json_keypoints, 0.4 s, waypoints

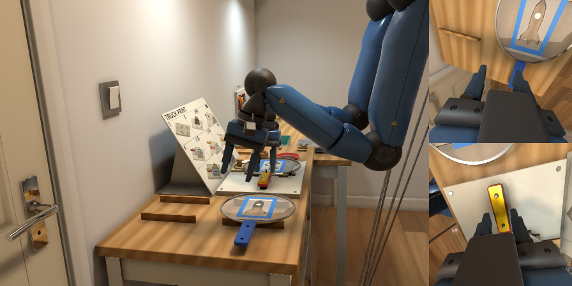R 447 -7 71, 2 14 -99, 100 -3 1, 39. L 471 282 151, 29 5 -96, -96 2 -29, 54. Base. Camera 257 1170 443, 28 -93 -23, -96 -27 -6
{"right": {"points": [444.8, -24.2, 189.4, 417.5, -6.1, 70.3, 476.2, -7.8, 71.1]}, "left": {"points": [435.8, 276.0, 265.3, 435.3, 282.7, 140.0, 505.8, 281.4, 161.3]}, "base": [0.0, 0.0, 0.000]}

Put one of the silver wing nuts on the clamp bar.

{"right": {"points": [423.5, -170.2, 195.0, 416.4, -155.4, 74.2, 454.1, -175.8, 77.1]}, "left": {"points": [435.7, 275.7, 265.4, 435.2, 282.4, 140.1, 505.7, 281.1, 161.3]}, "base": [0.0, 0.1, 0.000]}
